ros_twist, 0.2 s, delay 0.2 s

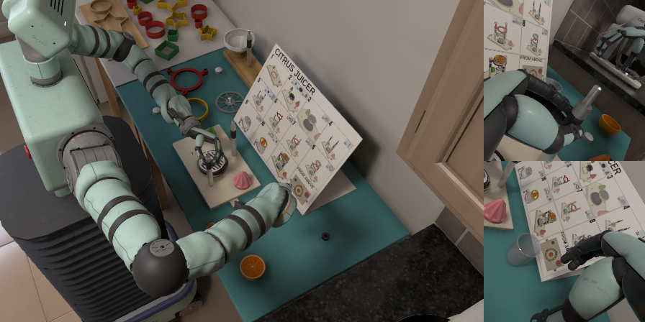R 391 -398 992, 0 1 -100, 76 65 0, 65, tips 12 0 104, 17 78 106, 4 78 105. L 322 -144 927, -45 -86 -23, -89 46 -1, 10, tips 14 -29 103, 18 -51 104, 3 -52 104. Base. Camera 33 -878 1999, 28 52 -81, 88 -48 -1

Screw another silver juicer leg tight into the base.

right_twist: {linear: {x: 0.000, y: 0.000, z: 0.000}, angular: {x: 0.00, y: 0.00, z: 0.00}}
right_gripper: {position: 0.065}
right_thumb: {thumb_x: 0.000, thumb_y: 0.000, thumb_z: 0.000}
right_index: {index_x: 0.000, index_y: 0.000, index_z: 0.000}
right_middle: {middle_x: 0.000, middle_y: 0.000, middle_z: 0.000}
left_twist: {linear: {x: 0.009, y: -0.002, z: 0.001}, angular: {x: 0.02, y: -0.02, z: -0.59}}
left_gripper: {position: 0.000}
left_thumb: {thumb_x: 0.000, thumb_y: 0.000, thumb_z: 0.000}
left_index: {index_x: 0.000, index_y: 0.000, index_z: 0.000}
left_middle: {middle_x: 0.000, middle_y: 0.000, middle_z: 0.000}
cmd_vel: {linear: {x: 0.000, y: 0.000}, angular: {z: 0.00}}
